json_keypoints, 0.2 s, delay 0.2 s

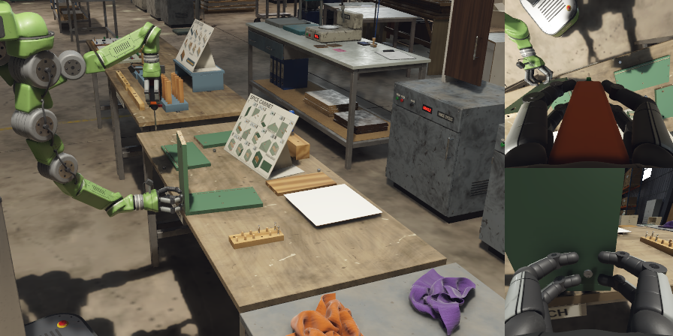R 546 -231 56, 92 -39 -2, -39 -92 0, 24, tips 18 -21 131, 18 20 131, -18 20 130, -18 -20 130. L 598 36 372, 0 0 -100, 60 80 1, 35, tips 19 25 145, 18 -26 146, -18 -25 146, -18 26 146. Base. Camera -453 -1907 988, 57 72 -39, 78 -62 0
{"right": {"points": [436.1, -184.4, 59.0, 555.2, -211.0, 56.3, 537.7, -251.9, 56.4], "thumb": [18.3, -20.5, 130.8], "index": [18.4, 20.0, 130.7], "middle": [-18.4, 20.1, 130.3], "ring": [-18.4, -19.6, 130.5]}, "left": {"points": [597.7, 35.3, 492.3, 614.6, 57.6, 372.5, 581.8, 13.6, 372.2], "thumb": [19.0, 24.9, 145.3], "index": [18.4, -26.0, 145.8], "middle": [-18.4, -25.1, 145.6], "ring": [-18.4, 25.6, 146.0]}, "base": [0.0, 0.0, 0.000]}

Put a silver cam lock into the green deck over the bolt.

{"right": {"points": [411.7, -174.2, 61.8, 530.9, -200.6, 59.2, 513.2, -242.0, 59.3], "thumb": [18.3, -20.4, 131.2], "index": [18.4, 20.5, 131.0], "middle": [-18.4, 19.6, 130.5], "ring": [-18.4, -19.5, 130.6]}, "left": {"points": [596.8, 35.3, 493.7, 609.5, 51.7, 373.8, 585.5, 19.6, 373.6], "thumb": [18.4, -7.1, 130.3], "index": [19.4, 17.0, 123.7], "middle": [-17.4, 18.0, 122.6], "ring": [-17.4, -16.4, 124.9]}}
